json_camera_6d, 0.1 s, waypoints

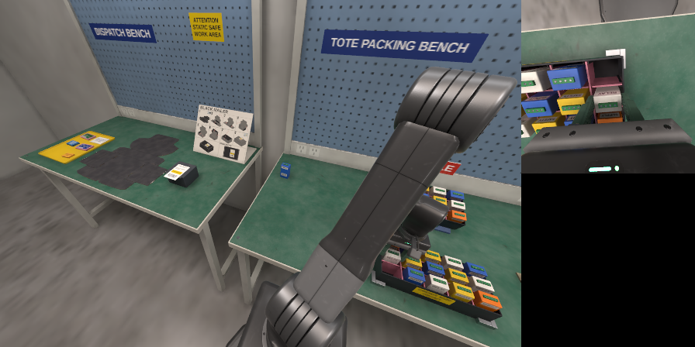R 452 278 682, 0 77 64, -92 -25 30, 49. Base. Camera 727, 0 -77 -63
{"arm": {"position": [0.452, 0.278, 0.682], "rotation": [-0.391, 0.586, -0.709, -0.920, -0.248, 0.303], "gripper": 0.049}, "base": [0.000, 0.000, 0.000]}

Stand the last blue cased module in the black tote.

{"arm": {"position": [0.450, 0.251, 0.663], "rotation": [-0.392, 0.582, -0.713, -0.920, -0.249, 0.303], "gripper": 0.049}, "base": [0.000, 0.000, 0.000]}
